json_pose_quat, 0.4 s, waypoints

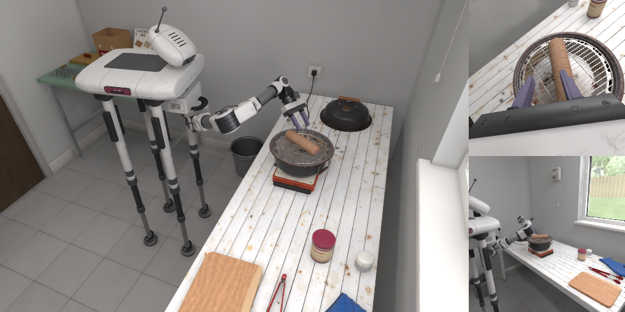R 778 -3 260, 58 -45 -68, -61 -79 1, 49. Base. Camera 847 -1322 1118, -23 75 -62, 96 27 -4
{"arm": {"position": [0.778, -0.003, 0.260], "rotation": [0.132, 0.867, -0.296, 0.377], "gripper": 0.049}, "base": [0.000, 0.000, 0.000]}

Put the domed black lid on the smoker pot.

{"arm": {"position": [0.858, 0.119, 0.257], "rotation": [0.101, 0.884, -0.252, 0.382], "gripper": 0.046}}
